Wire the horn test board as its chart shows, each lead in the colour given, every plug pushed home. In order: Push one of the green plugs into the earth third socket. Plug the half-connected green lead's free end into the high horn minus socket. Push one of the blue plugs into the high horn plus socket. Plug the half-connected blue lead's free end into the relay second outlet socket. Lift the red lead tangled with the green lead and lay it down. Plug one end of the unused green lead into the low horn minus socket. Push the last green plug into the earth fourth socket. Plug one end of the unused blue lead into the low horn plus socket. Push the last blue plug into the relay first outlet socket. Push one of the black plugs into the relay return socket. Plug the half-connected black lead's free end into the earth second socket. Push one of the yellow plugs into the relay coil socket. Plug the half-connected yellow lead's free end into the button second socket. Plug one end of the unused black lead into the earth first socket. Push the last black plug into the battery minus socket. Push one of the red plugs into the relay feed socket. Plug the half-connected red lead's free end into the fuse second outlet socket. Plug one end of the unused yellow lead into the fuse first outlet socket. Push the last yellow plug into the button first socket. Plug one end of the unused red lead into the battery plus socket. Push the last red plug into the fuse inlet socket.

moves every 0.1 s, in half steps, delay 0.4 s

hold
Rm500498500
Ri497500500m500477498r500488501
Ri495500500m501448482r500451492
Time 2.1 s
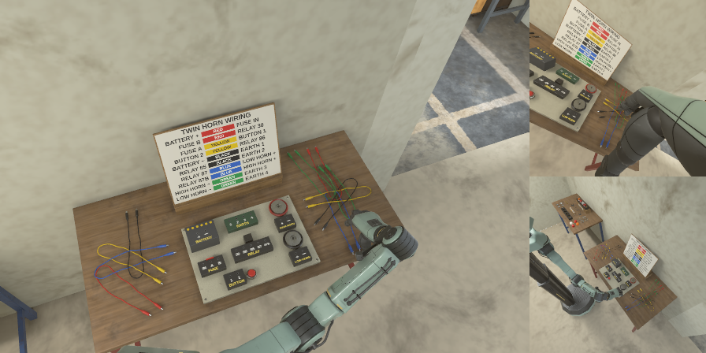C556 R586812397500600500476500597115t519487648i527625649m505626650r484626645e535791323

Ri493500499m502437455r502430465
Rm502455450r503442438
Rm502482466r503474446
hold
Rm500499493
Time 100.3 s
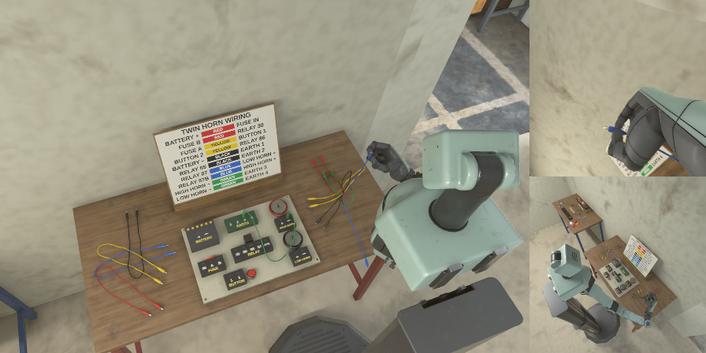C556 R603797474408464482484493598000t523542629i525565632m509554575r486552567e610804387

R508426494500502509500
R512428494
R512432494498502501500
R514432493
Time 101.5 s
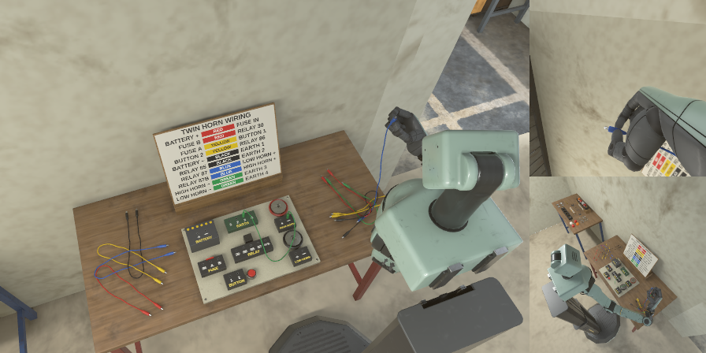C556 R610748470413452486489492599000t523542629i525565632m509554575r486552567e609805383

R513434491500502500500
R512440492500502500500
R508450494500502500500
R507464496500502500500
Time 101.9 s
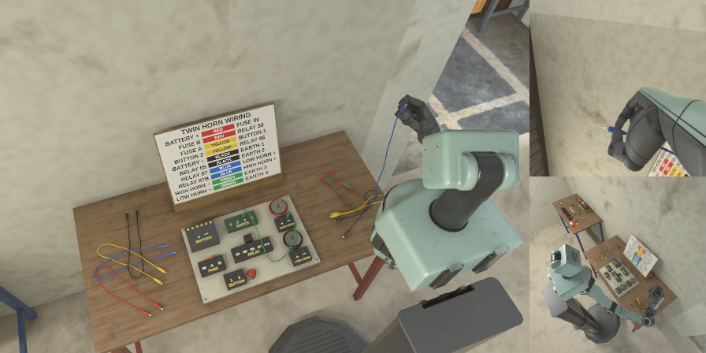C556 R613733469413453488490492599000t523542629i525565632m509554575r486552567e613803386

R504478498
R502490499
R500496500
hold
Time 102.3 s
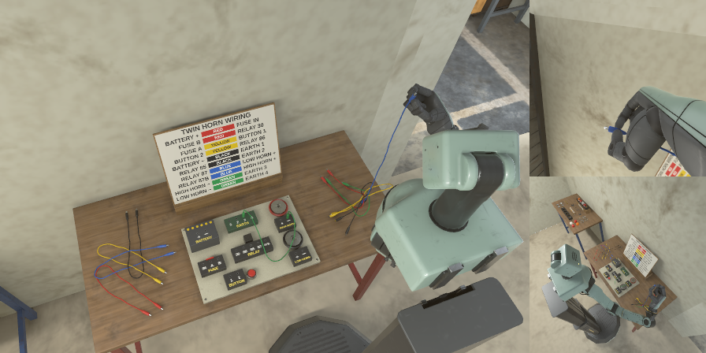C556 R615722467412453489492492599000t523542629i525565632m509554575r486552567e617801389

hold
hold
hold
hold
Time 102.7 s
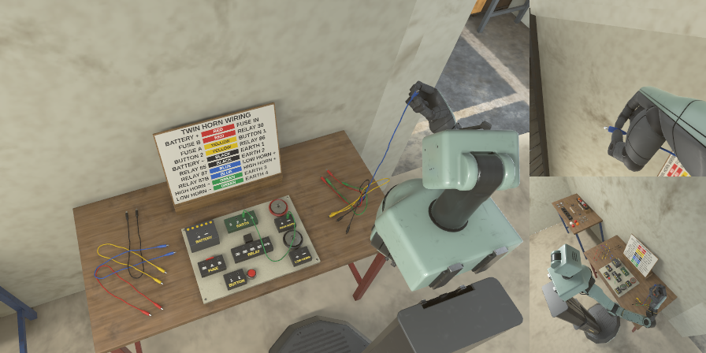C556 R615721467412453489492492599000t523542629i525565632m509554575r486552567e618800389

hold
hold
hold
hold
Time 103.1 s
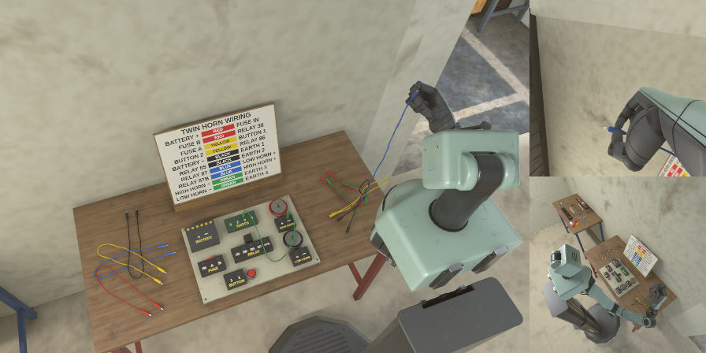C556 R615721467412453489492492599000t523542629i525565632m509554575r486552567e618800389

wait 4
R498500501499510498500
R498500501498520496500
R494500501495534496500
R492498502495546496500
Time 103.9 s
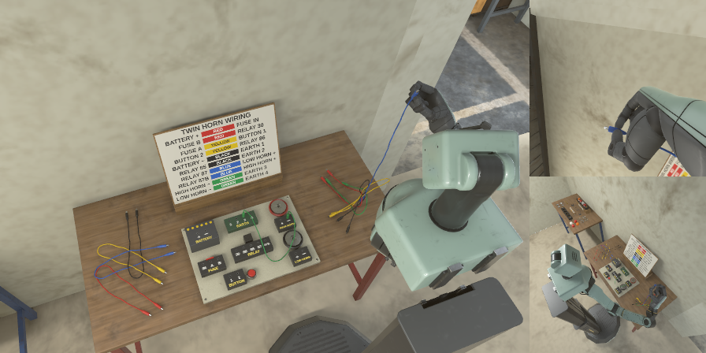C556 R615721467412453489492492599000t523542629i525565632m509554575r486552567e618800389

R490498503494554497500t500510496
R488500504492556497500
R490500503492552497500
R492500502495548498500
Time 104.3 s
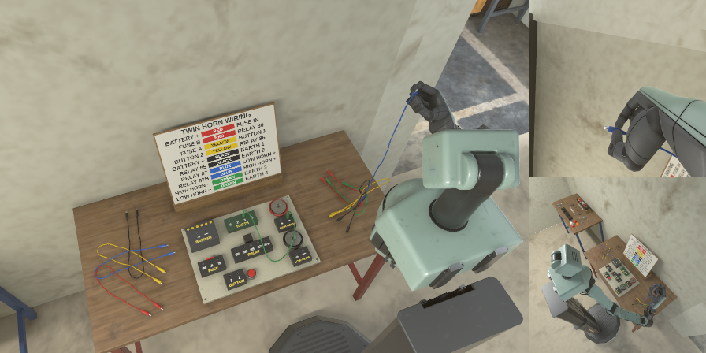C556 R615721469411456508511495599000t523542629i525565632m509554575r486552567e613804383

R495500503496538500500
R495500503496528500500
R496500502498516501500
hold
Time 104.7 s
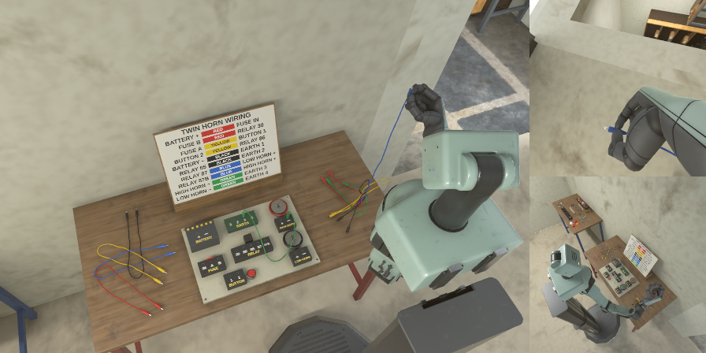C556 R613721471420460545549499587000t522542629i525565632m509554575r486552567e602810373

R500500500500500500500
hold
hold
R498534501
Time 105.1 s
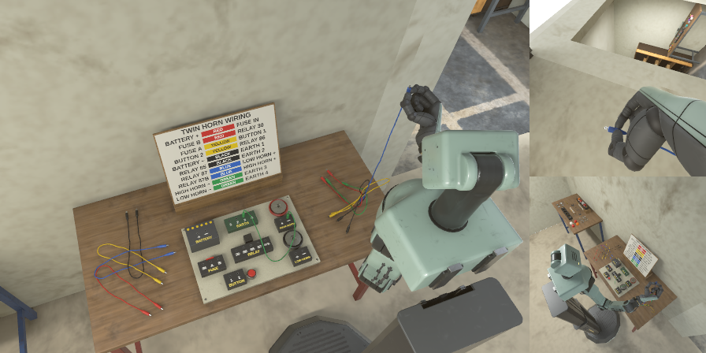C556 R613721472429461559564500577000t522542629i525565632m509554575r486552567e597811369

R498566501
R500572500
R499548498
R500476500
